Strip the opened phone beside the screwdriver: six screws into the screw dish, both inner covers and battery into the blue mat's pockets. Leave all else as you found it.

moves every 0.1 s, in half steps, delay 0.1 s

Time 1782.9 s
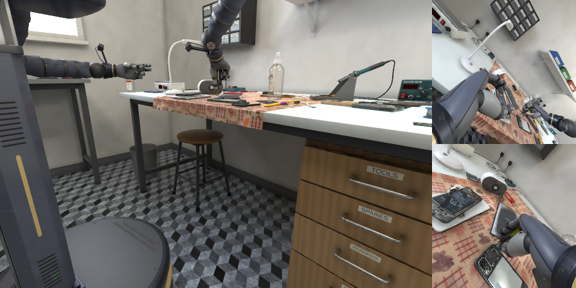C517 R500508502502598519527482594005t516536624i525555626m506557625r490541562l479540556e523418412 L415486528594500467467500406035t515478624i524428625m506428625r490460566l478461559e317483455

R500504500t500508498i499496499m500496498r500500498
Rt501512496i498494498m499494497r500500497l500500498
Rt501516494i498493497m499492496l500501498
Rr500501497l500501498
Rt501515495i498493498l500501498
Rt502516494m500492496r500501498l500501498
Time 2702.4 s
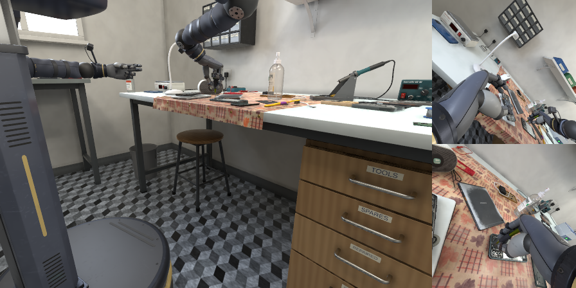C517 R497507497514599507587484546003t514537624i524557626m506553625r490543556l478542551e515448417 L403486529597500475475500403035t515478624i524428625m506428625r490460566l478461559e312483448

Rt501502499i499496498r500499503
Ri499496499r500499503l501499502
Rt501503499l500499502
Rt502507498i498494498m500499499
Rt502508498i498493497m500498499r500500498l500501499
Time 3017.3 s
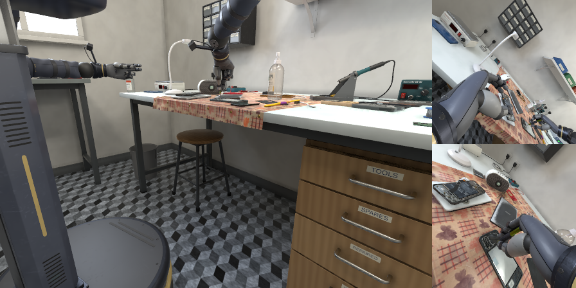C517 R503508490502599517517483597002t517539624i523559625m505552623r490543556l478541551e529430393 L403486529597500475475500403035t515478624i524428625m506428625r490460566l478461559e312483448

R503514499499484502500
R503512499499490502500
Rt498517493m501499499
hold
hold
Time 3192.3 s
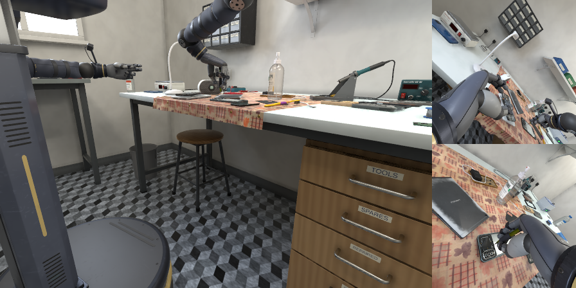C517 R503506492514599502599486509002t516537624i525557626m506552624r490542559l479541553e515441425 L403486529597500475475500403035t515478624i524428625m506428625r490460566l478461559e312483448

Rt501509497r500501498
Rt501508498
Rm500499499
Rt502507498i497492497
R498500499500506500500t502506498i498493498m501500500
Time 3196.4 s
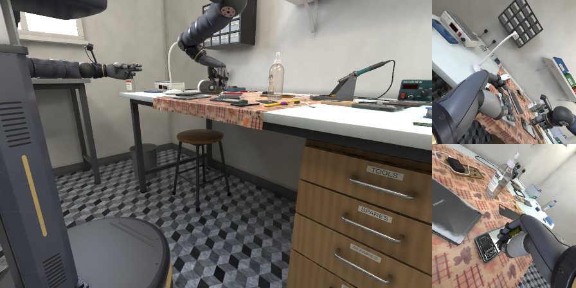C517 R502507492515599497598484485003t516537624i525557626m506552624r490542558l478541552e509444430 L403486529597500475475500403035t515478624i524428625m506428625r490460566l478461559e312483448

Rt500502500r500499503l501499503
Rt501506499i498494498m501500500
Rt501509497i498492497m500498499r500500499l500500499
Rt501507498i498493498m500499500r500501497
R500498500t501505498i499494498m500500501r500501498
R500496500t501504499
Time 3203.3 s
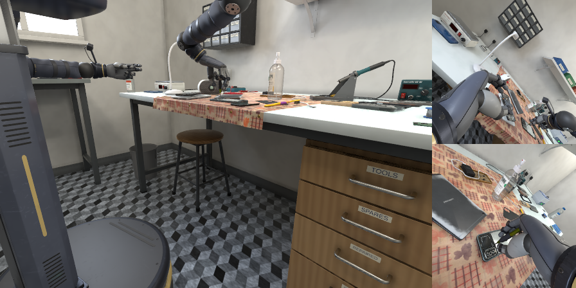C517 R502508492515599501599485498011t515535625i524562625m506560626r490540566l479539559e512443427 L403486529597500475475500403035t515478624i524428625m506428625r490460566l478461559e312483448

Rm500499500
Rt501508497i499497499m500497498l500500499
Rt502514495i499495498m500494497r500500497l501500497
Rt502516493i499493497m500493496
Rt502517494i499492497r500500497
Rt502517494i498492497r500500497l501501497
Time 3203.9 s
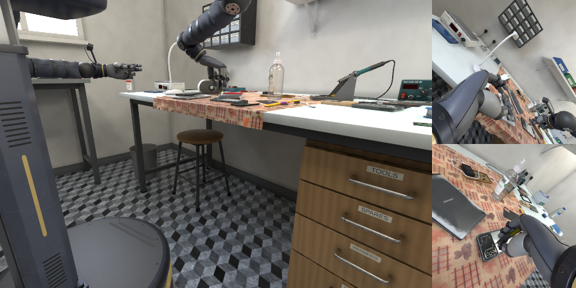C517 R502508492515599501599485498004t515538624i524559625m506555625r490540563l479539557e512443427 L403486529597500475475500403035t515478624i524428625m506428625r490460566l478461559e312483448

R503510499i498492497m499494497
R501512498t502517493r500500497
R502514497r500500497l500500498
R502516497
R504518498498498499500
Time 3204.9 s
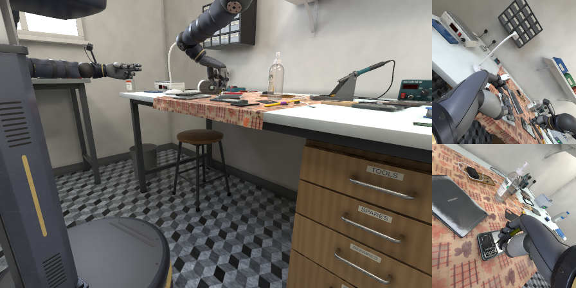C517 R502508492515599503599484506001t515539624i524559625m506552624r491541557l479541551e513443425 L403486529597500475475500403035t515478624i524428625m506428625r490460566l478461559e312483448

R506518494497476501500
R503518495497476501500t501515494i499493497m500498499r500502500
R503518495497476501500t501516494i499492497
R506518494497476501500
R506518494499476502500t500517493i498491497r500501499
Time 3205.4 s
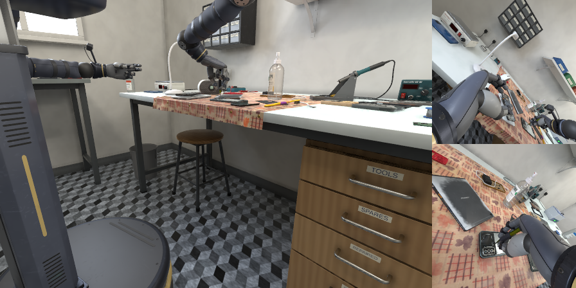C517 R502508491515599505595484528001t516539624i524560625m506551623r490543556l478542551e517440421 L403486529597500475475500403035t515478624i524428625m506428625r490460566l478461559e312483448

R505518496499476502500
R505518496498476499500e513488484
R506518494498476499500e513486484
R505518496497476501500e511494479
R505518496497476501500e510496478
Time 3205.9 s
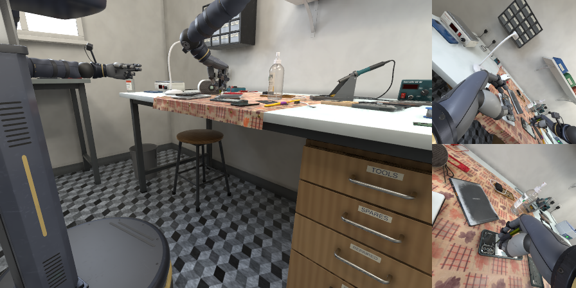C517 R502508491513599509586484548001t517539624i524560625m506550622r490543556l478542550e521436416 L403486529597500475475500403035t515478624i524428625m506428625r490460566l478461559e312483448

R506518494497476501500
R506518494497476501500
R505518496497478501500
R505518496497478501500t498516493i499490496
R505518496497476501500
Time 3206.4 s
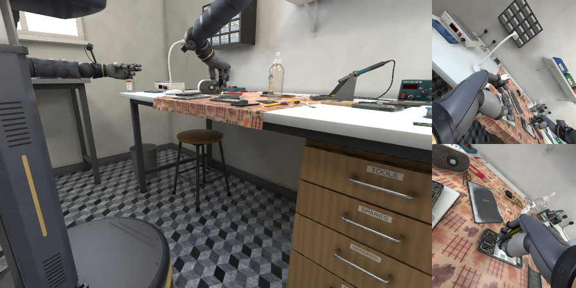C517 R502508491511599511573484566000t516540623i524560625m506550622r490543556l478542550e524433410 L403486529597500475475500403035t515478624i524428625m506428625r490460566l478461559e312483448

R505518496498476499500
R505518496500476500500
R505514496499476502500
R505514496497476501500e507486485
R504514498497476501500t502514495i497489496
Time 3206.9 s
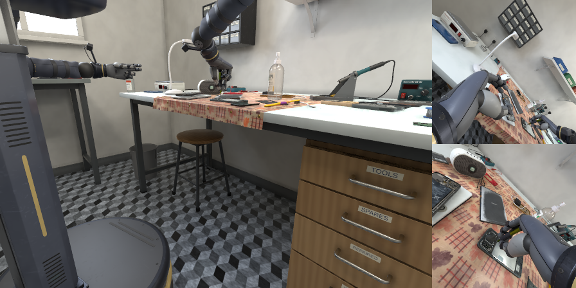C517 R503508490509599514557484581000t514541623i525560625m506551623r490543556l478542550e527431403 L403486529597500475475500403035t515478624i524428625m506428625r490460566l478461559e312483448

R504514498497476501500
R504514498497476501500
R504516498499476502500
R506516499499476502500
R504514498497476501500
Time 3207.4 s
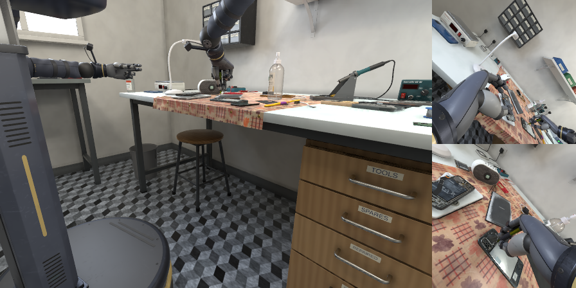C517 R503508490505599515537484592000t514541623i524560625m506551623r490543556l478542550e528427399 L403486529597500475475500403035t515478624i524428625m506428625r490460566l478461559e312483448

R504516498497476501500
R504514498499476502500
R504514498499476502500
R503512499498478499500
R503510499498482499500
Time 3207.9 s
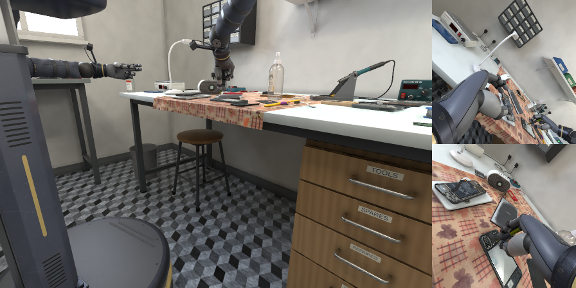C517 R504508490502599516515484597000t514541623i524560625m506551623r490543556l478542550e529424397 L403486529597500475475500403035t515478624i524428625m506428625r490460566l478461559e312483448

R503510499499486502500
R501510498499488502500
hold
Rt503514495i497488496
hold
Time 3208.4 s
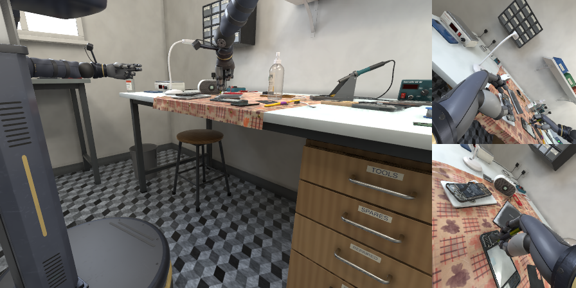C517 R504508490500599516505484599000t514541623i524560625m506551623r490543556l478542550e530422397 L403486529597500475475500403035t515478624i524428625m506428625r490460566l478461559e312483448

hold
hold
R500508500e500494507
R500506500t503512495m501500500e500492507
R500502500e500496504
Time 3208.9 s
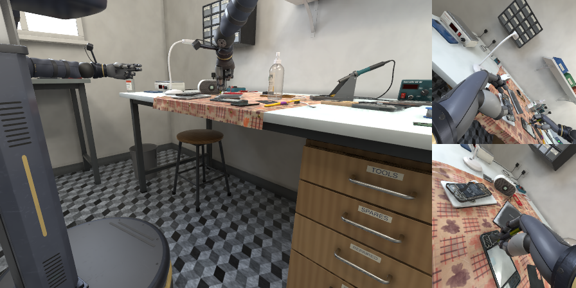C517 R504508490500599516505484599000t515542623i524561626m506551623r490543556l478542550e530421397 L403486529597500475475500403035t515478624i524428625m506428625r490460566l478461559e312483448

R500498500e500496504
R500494500t502511496i498489496e501494498
R499488502e501492498
Ri498488496e501494498
R500498500
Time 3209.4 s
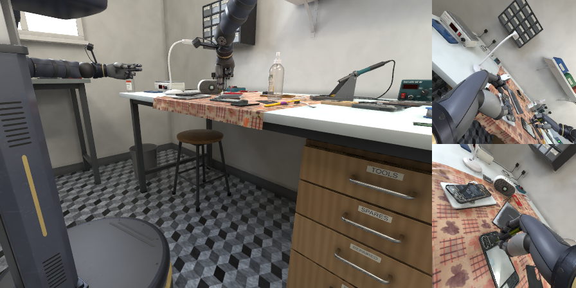C517 R504507491500599516505484599000t515541623i524561626m506552623r490543556l478542550e530419397 L403486529597500475475500403035t515478624i524428625m506428625r490460566l478461559e312483448

hold
hold
Rt502510496i497489496m500501500
hold
Rm500501501
Rt502511496i498488496m500500501
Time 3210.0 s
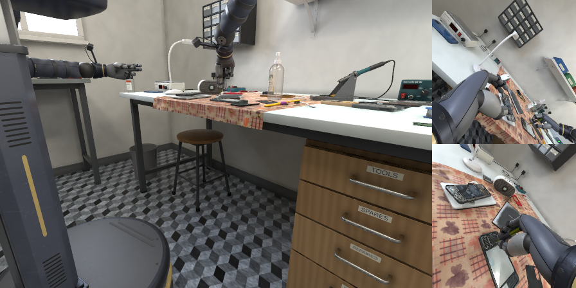C517 R504507491500599516505484599000t515541623i524561626m506552623r490543556l478542550e530419397 L403486529597500475475500403035t515478624i524428625m506428625r490460566l478461559e312483448

Rt502512495i497487495m500499500
hold
Rt502511496i497489496
Rm500501500
hold
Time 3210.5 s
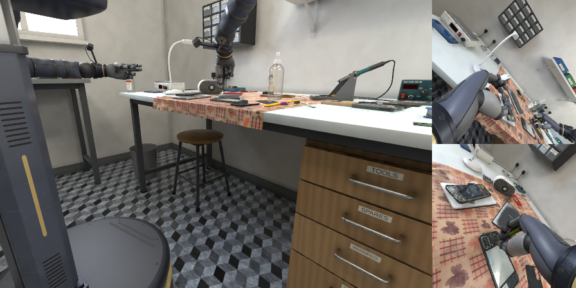C517 R504507491500599516505484599000t515541623i524561626m506551623r490543556l478542550e530419397 L403486529597500475475500403035t515478624i524428625m506428625r490460566l478461559e312483448

R500498500500508500500
R499498502500522500500i498488496
R497500501497534501500
R497500501497538501500
R496500502500536500500
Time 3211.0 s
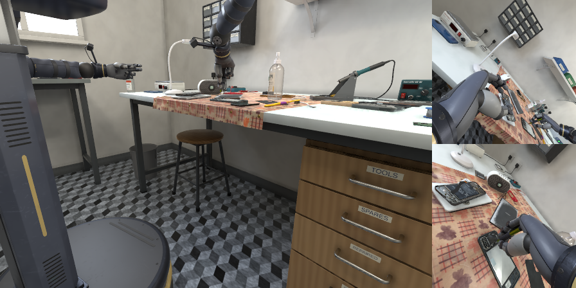C517 R504506491502599514520485597000t515541623i524561626m506551623r490543556l478542550e530422398 L403486529597500475475500403035t515478624i524428625m506428625r490460566l478461559e312483448

R498500503500536500500
R499500502500538500500
R496500502500538500500e491510532
R496500502498536499500
R498498503497536501500
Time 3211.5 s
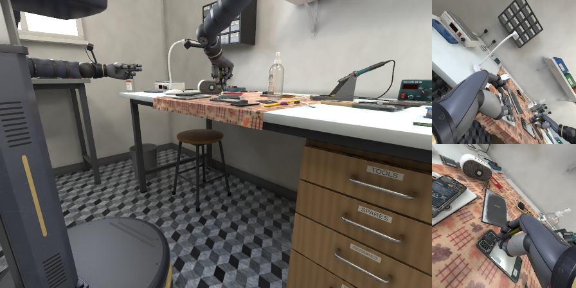C517 R503507491506599513554486583000t515541623i524561626m506552623r490543556l478542550e528427403 L403486529597500475475500403035t515478624i524428625m506428625r490460566l478461559e312483448

R499500502499536502500
R497502501500536500500
R498500503498536499500
R498500503497536501500
R498500503499538502500e482512536
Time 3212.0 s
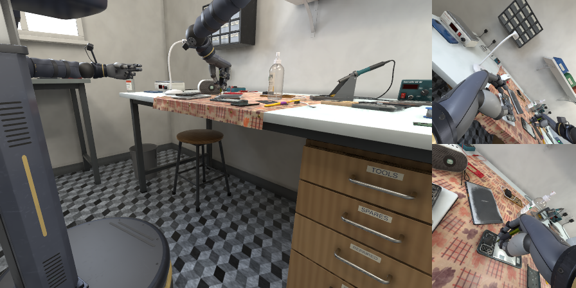C517 R503506492510599509579487560000t515541623i524561626m506552623r490543556l478542550e524432412 L403486529597500475475500403035t515478624i524428625m506428625r490460566l478461559e312483448

R497500501500538500500
R497500501498536499500
R498500503497536501500
R498500503499536502500
R499500502500536500500e479510532
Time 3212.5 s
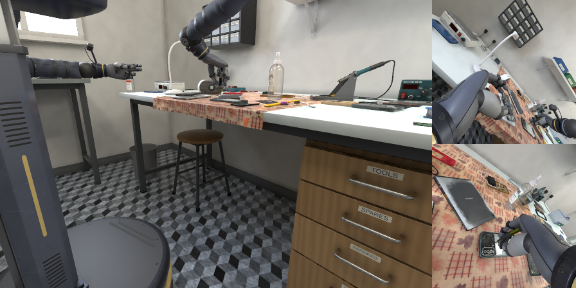C517 R502507492511599504595488528000t515541623i524561626m506552623r490543556l478542550e518436421 L403486529597500475475500403035t515478624i524428625m506428625r490460566l478461559e312483448

R499500502500528500500
R499498502500514500500
hold
hold
hold
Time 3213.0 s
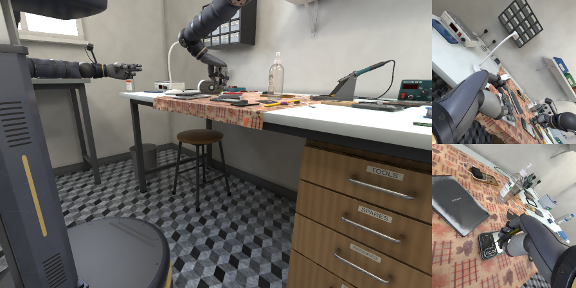C517 R502507492511599501599489508000t515541623i524561626m506552623r490543556l478542550e515438426 L403486529597500475475500403035t515478624i524428625m506428625r490460566l478461559e312483448

Rt502510496i498487495
hold
hold
hold
Rt503512496
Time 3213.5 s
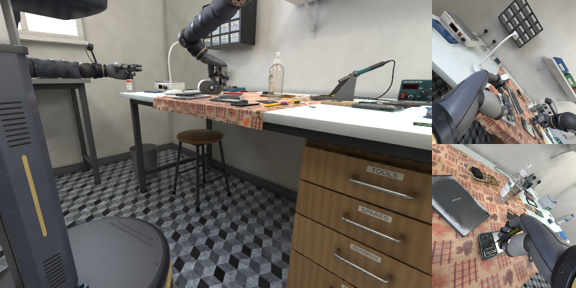C517 R502507492511599501599489509000t515541623i525560625m506552623r490543556l478542550e515438426 L403486529597500475475500403035t515478624i524428625m506428625r490460566l478461559e312483448

R499500497498494499500i496487495m500499500
R499500494498486499500
R499502494500484500500
Rt503511496i498488496m500501500
R500502500t503510496i498489496m500502501
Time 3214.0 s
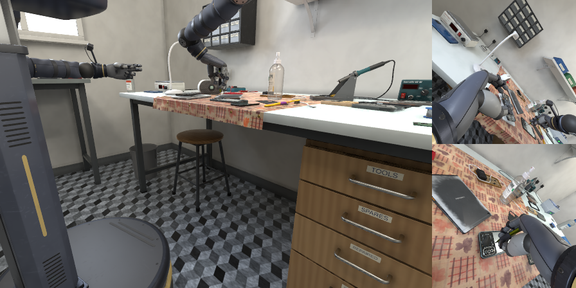C517 R502507492512599502598488517000t515541624i524561625m506551623r490543556l478542550e516437424 L403486529597500475475500403035t515478624i524428625m506428625r490460566l478461559e312483448

Rt502509497
Ri498490496
Rt502508497
Ri498490497
Ri498488496
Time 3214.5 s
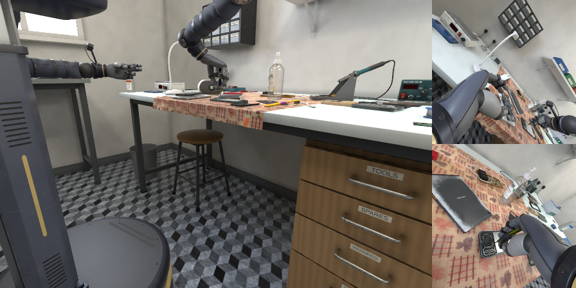C517 R502507492511599502598488517000t515541624i524561625m506552624r490543556l478542550e516437424 L403486529597500475475500403035t515478624i524428625m506428625r490460566l478461559e312483448

hold
hold
hold
hold
R501500498
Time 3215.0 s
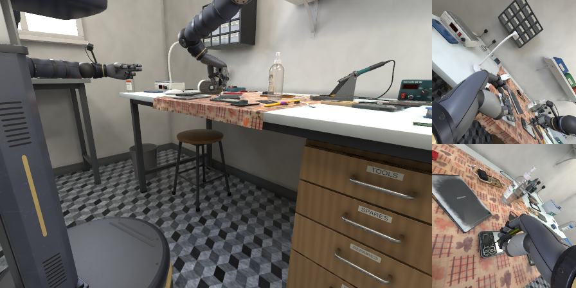C517 R502507492511599502598488517000t515541623i525560626m506552624r490543556l478542550e516437424 L403486529597500475475500403035t515478624i524428625m506428625r490460566l478461559e312483448

Ri497490497
R499500497
Rt503507498m501502501
R500502500i498491497
R500504500t502506498
Rt502506498i498492497m500503501
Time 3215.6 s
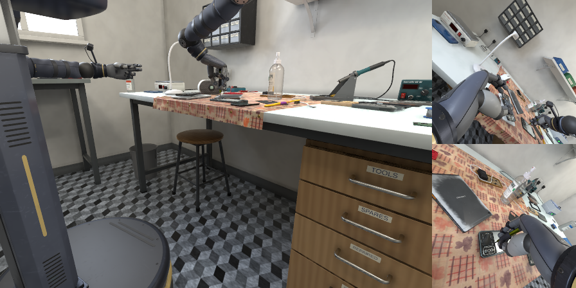C517 R502507491511599502598488517001t516540624i525561626m506552624r490543556l478542550e517437424 L403486529597500475475500403035t515478624i524428625m506428625r490460566l478461559e312483448

R500502500t501505498i498493497
Rt501504499l500500501
Rt501505499r500500501
Rt502508497i498489496m500501500
Rt502510496i497488496m500499500
Rt502509497r500500499
Rt502510497
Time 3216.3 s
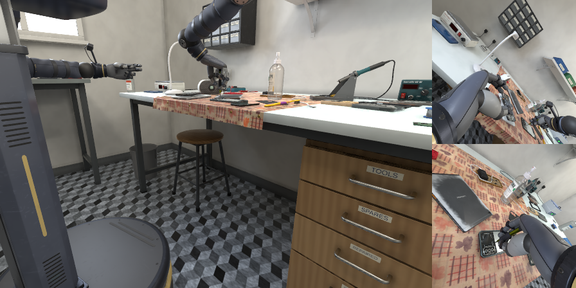C517 R502508491511599502598488517000t516541623i524561625m506552624r490543557l478542551e516438424 L403486529597500475475500403035t515478624i524428625m506428625r490460566l478461559e312483448

Ri498488496
Ri498489497
Rt502508497i498490497m500501500
Rt502506498i498491497m500502501
Rt501504499i498493498m501503501
Rt501502499i499494498r500500501
R500498500r500499502l501499501
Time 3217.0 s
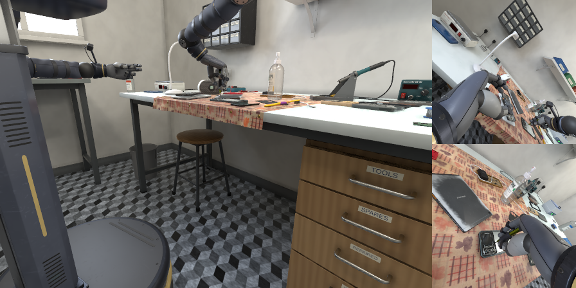C517 R502508491511599502598488517001t516540624i524561626m506552624r490543556l478542551e516438424 L403486529597500475475500403035t515478624i524428625m506428625r490460566l478461559e312483448

R500496500t501502499i499495498m500503501r500499503l501499502
R500496500t500503499i498494498m500502501
R501496498t501507498i498491497m499500500r500500501
Rt501511497i498490497m500498499r499500499l500501499
R500500500t502512496i498489496m500497498r499501498
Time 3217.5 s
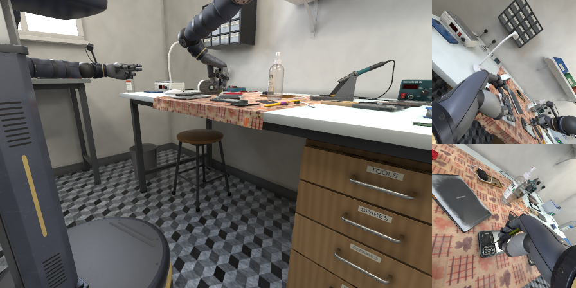C517 R502507491511599502598488517002t515540624i524561626m506553624r490542559l479541553e517437424 L403486529597500475475500403035t515478624i524428625m506428625r490460566l478461559e312483448

R500504500m500498499l500501498
R500506500t502509497i498491497r500501498
R500504500t501507498i498492498m500499500
Rt501506498
Rt501505498m501500500
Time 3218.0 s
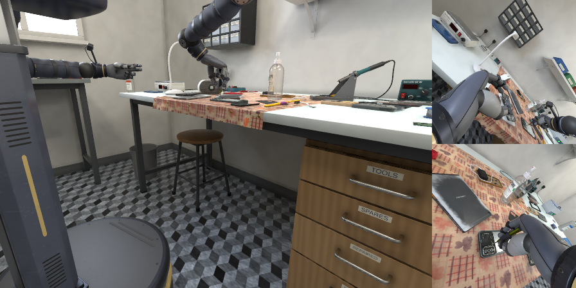C517 R502507491511599502598488517001t515541624i525561626m506552624r490543556l478542551e517438424 L403486529597500475475500403035t515478624i524428625m506428625r490460566l478461559e312483448

Rt501504499i498493498m501501501
Rt501503499i499494498m500502501r500499501l501499501
Rt501502500i499495499r500499502l501499502
Rt500501500i499496499r500499503l501499503
Rr500499504l500499503
